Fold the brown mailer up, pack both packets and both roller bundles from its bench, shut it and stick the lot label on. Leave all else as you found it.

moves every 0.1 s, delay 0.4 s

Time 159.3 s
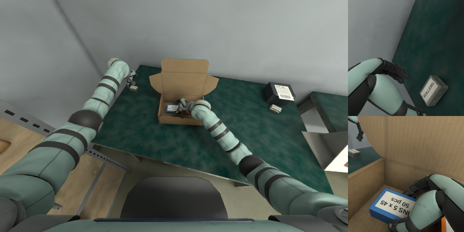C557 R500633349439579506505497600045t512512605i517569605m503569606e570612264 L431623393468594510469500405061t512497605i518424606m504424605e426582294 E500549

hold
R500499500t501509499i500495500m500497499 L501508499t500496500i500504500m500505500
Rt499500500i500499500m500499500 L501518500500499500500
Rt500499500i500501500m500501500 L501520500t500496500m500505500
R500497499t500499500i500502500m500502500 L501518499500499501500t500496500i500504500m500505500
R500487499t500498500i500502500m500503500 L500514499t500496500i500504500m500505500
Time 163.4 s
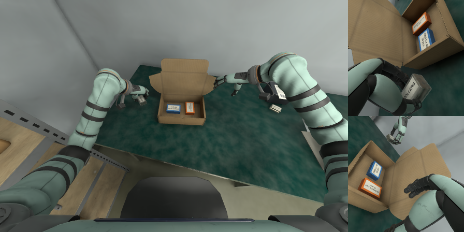C557 R556590342495597524410485541071t512498605i518581606m503581606e616577267 L459610346484596524413498451028t513482604i518442606m504440605e412602272 E500549

R549512499503506495500 L540499487499518498500
R548511499504506494500e503506483 L537501488499516498500
R548512499504506494500 L531506490499514499500
R548512499503506495500 L521516493499509499500
R548511499503506495500 L510525496500504499500
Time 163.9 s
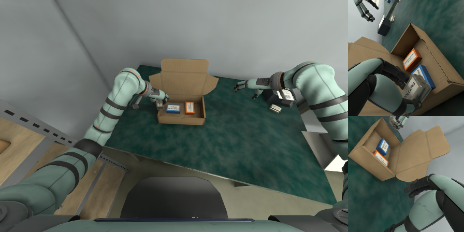C557 R582596342506595530412491546071t512498605i518581606m503581606e622578254 L483610339494597525401498483028t513482604i518442606m504440605e423602278 E500549

R548511499503506494500 L502530498500502500500
R548512499503506494500 L499532499
R548512500504506494500 L499527499
R547512500504506494500 L499519498t500484496e496503496
R542515501503505495500 L499514498e495501499
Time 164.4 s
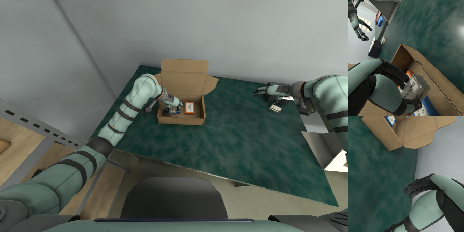C557 R610604342517592535417495555071t512498605i518581606m503581606e624580245 L498618336501597524400500505028t513482604i518442606m504440605e431603278 E500549

R534516502502504496500 L498511499
R518510502 L499505499
R504502501 L499500499
hold
hold
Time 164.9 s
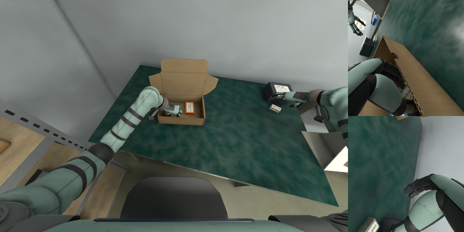C557 R638613343530587538423499564071t512498605i518581606m503581606e623583245 L498633335501597524400499505028t512482604i518442606m504440605e430607274 E500549

R499498499
hold
L499498500
Lt503484496
L499498500
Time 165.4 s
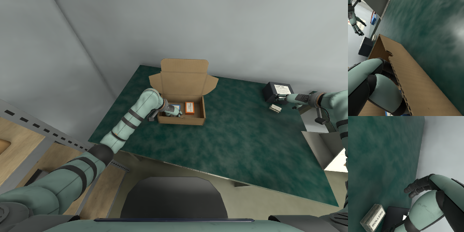C557 R642615343532587538424500564071t512498605i518581606m503581606e623583246 L498634335501597524400500505028t512482604i518442606m504440605e430607273 E500549

hold
hold
R504513503 L499499499t501488497i499510497m500503499
R508525507 Lt500496499i500504499m500501500
R505517506 Lt500501500i500499500m500499500
R501504501 Lt500501500i500498500m500498500
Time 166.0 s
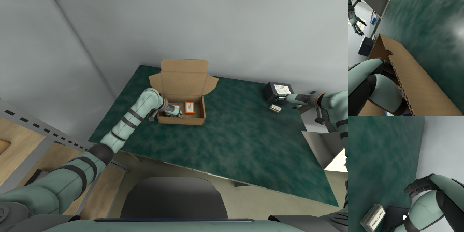C557 R642615343532587538424500565071t512498605i518581606m503581606e623583246 L498634336501597524400500505028t513482604i518442606m504440605e430607274 E500549

Lt500501500i500498500m500497500
Lt500502500i500498500m500497500
R499498499 Lt500505500i500494500m500494500
Lt500510500i500488499m500489500
Lt500508500m500492500
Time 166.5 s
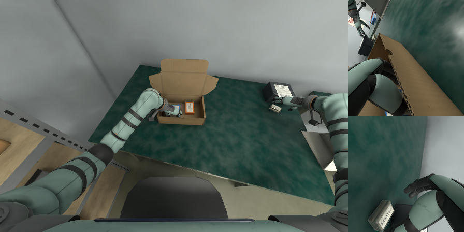C557 R644623346532587538424500564071t512498605i518581606m503581606e620585250 L498634336501597524400500505032t513484604i518440606m504440605e430607273 E500549

hold
R498497499 Li500498500
hold
hold
hold
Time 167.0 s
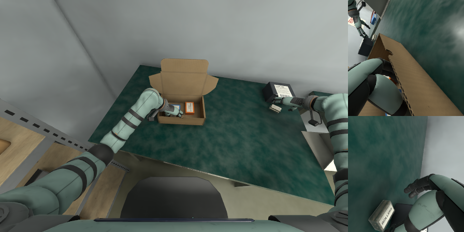C557 R644623346532587538424500565071t512498605i518581606m503581606e620585250 L498634336501597524400499505050t512492604i518430605m503429605e430607274 E500549

R503507504t500502500i500498500m500498500 L499488499
R507517509t500504500i500496500m500496500 L499476499
R507520510 L499467500
R506518509t500504500i500496500m500496500 L498461500
R504515507t500504500i500496500m500496500 L493459501500498499500
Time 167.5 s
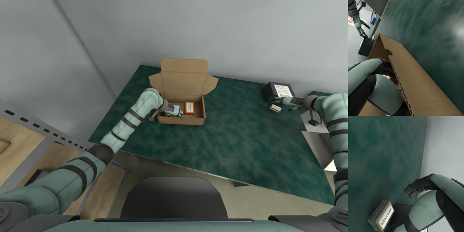C557 R644623346532587538424500565071t512498605i518581606m503581606e620585250 L498634336501597524400499505053t513494604i518428605m503428605e430607274 E500549

R503511504i500496500m500496500 L487460502500496498500e491487512
R501505501t500504500i500496500m500495500 L476465505499494497500e486489507
R500499500i500496500m500495500 L470472508499493496500
Rt500504500i500496500m500495500 L479484505500495497500
Ri500496500m500494500
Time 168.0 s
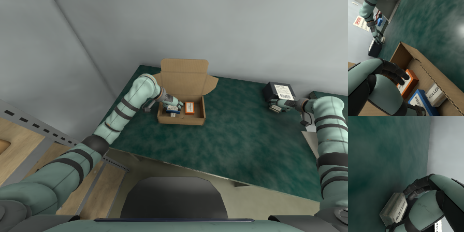C557 R648634351532587538423500564059t513503605i518575606m503575606e615586260 L496615336501597524400500503053t513494604i518428605m503428605e427601280 E500549

Rt500504500i500496500m500494500
Rt500499500i500496500m500499500
Rt500503500i500498500m500498499 L497497500500499500500
Rt500510499i500495499m500497498 L482489504500495498500
Rt501517498i500492498m500494498 L470481508500492497500
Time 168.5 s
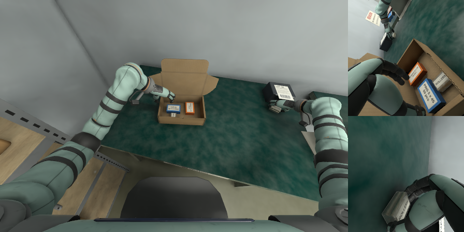C557 R649635352532587538424500564049t513507605i518569606m503569606e614585263 L487605339503597524400505495053t513494604i518428605m503428605e420597282 E500549

Rt501518498i500491499 L477485505
Rt501518498i499489499m501492499 L491494501500498499500
hold
hold
hold
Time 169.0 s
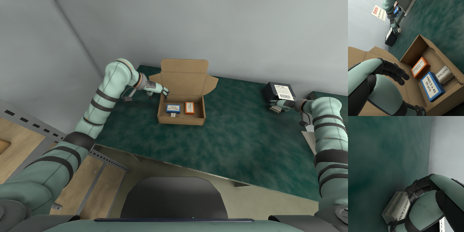C557 R649635352532587538424500564046t513509604i518567605m503568605e614585262 L479601341504597524401507488053t513494604i518428605m503428605e416596281 E500549

hold
R495487494 L482488504499496498500
R491475489 L466478509499491496500e483492499
R488466487499497500500 L459474510500489496500e482491498
R487460485498493501500 L462477509500490496500
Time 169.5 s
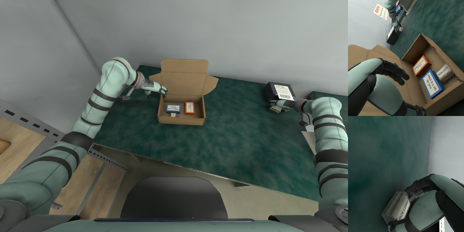C557 R649635352532587538424500565046t513509605i518567605m504567605e614585262 L478600342504597524401507487053t513494604i518428605m503428605e414595281 E500549

R486457486497490502500 L477485505500494497500
R482459487496489502500 L492494501
R472469489496490502500
R461482492496492502500
R453490494497493502500 L499499499
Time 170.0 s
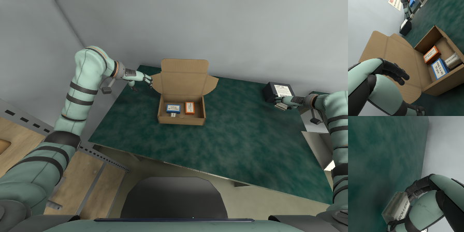C557 R643618346528588538418501558046t513509605i518567605m504567605e621582252 L461590347507597524405514471053t513494604i518428605m503428605e405591280 E500549

R449495494497493502500
R447497495498493502500e496508500
R447498496498494501500e495509503
R448498496497494501500e495506506
R448497495497494502500
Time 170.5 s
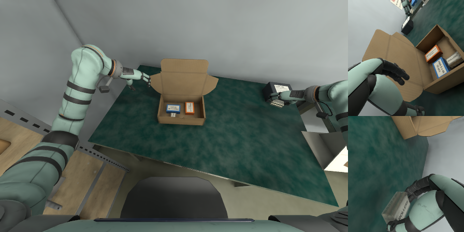C557 R625610342521591536411503546046t513509605i518567605m504567605e624580248 L461590347507597524405514471053t513494604i518428605m503428605e405591280 E500549

R447497495498494502500
R447497496498493502500
R447497496498493502500
R447497495497494502500e488507518
R448497495497494501500
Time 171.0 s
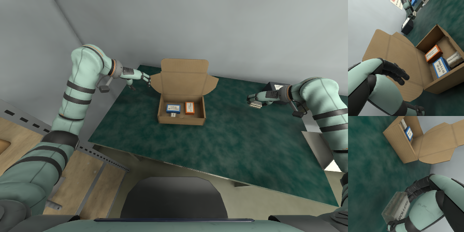C557 R596610339516593533407503536046t513509605i518567605m504567605e622583248 L461590347507597524405514471053t513494604i518428605m503428605e405590280 E500549

R448497496498494501500
R448498496498494502500
R448498495498494502500
R448497495498493501500e477508524
R448497495498493501500e474509525
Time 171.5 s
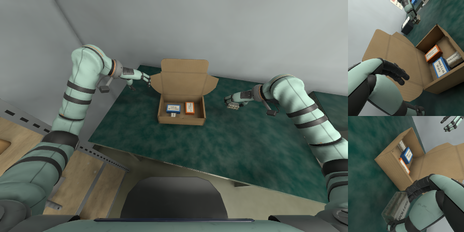C557 R565610337510595530403503524046t513509605i518567605m504567605e616586259 L461590347507597524405514471053t513494604i518428605m503428605e405591280 E500549

R449497495498494502500
R450498496498494502500
R455501496498495501500
R462507496498496501500
R476517497499497501500
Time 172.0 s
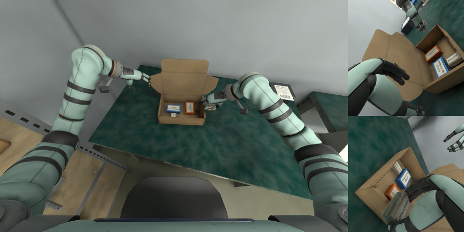C557 R540610335505596527401502513046t513509605i518567605m504567605e606589269 L461590347507597524405514471053t513494604i518428605m503428605e405590280 E500549

R490526498e486519493
R498532498e489521487
R500533498
R500527499
R500519499
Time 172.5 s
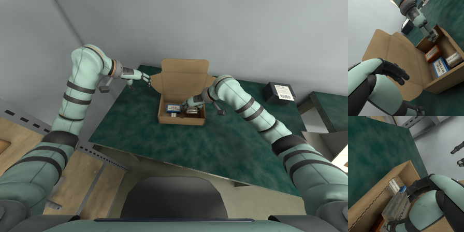C557 R520617334502597524400501505046t513509605i518567605m504567605e593595276 L461590346507597524405514471053t513494604i518428605m503428605e406590280 E500549

R501514499500500500500
R501511498
R500505498
hold
Rt499518498i501490499m499493499
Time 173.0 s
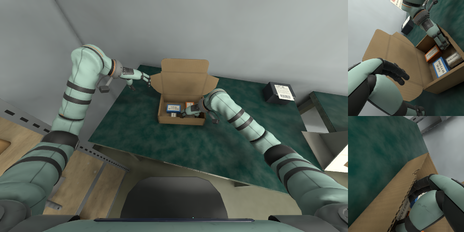C557 R520631334501597524400500505046t513509605i518567605m504567605e590601271 L461590347507597524405514471053t513494604i518428605m503428605e405590280 E500549

R500499500
Rt499513498i500492499m500495499 L500498499500501501500
Rt500505500i499498500m501498500 L502497500501504502500
Rt501500500i499501500m501500500 L504496501501507502500
Rt501499500i499502500m500502500 L505496501501508503500
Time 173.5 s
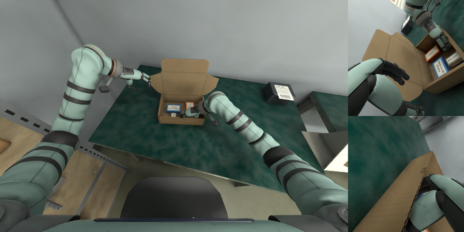C557 R520634334501597524400500505046t512508605i518567605m503567605e590602270 L461590347507597524405514471053t513494604i518428605m503428605e405591280 E500549

R500497500t501499500i500502500m500502500 L506495500501509503500
R500486499t500498500i500503500m500503500 L506495500501509503500
R500472499t500495500i500506500m500506500 L505494500501509503500
R501461499t500490500i500511500m500511500 L505495500501509503500
R503454500500501501500t500493500i500510500m500510500e508481515 L505495500502509503500
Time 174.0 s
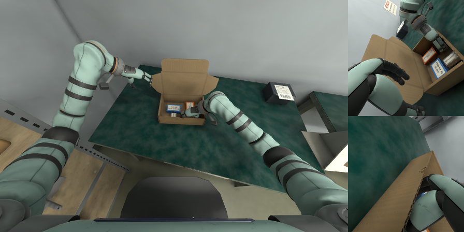C557 R520633334501597524400500505050t513506604i517569606m504569605e590602270 L463588347506597524402510483053t513494604i518428605m503428605e407587283 E500549

R513455502500503502500e512481510 L505495500501509503500
R525459504500506503500e519481503 L505495501501509503500
R536464506500509504500e524483496 L506495501501509503500
R543469507499512505500e526485490 L506495500501509503500
R546472508499513505500e526485488 L505495500502509503500
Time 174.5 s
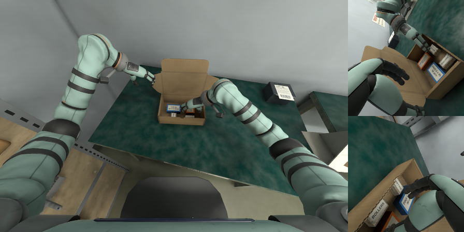C557 R522614334501597525400499508070t513497605i518580606m504580605e595593276 L466587348504597525400504501053t513494604i518428605m503428605e409583288 E500549

R546471509500512505500e524484487 L505495500502508503500
R545471508500512505500e522485487 L505495500501509503500
R541472508500510504500e518485490 L504495501501509503500
R522481506501500500500 L504496501501509503500
R501488505501489496500 L504496500501509503500
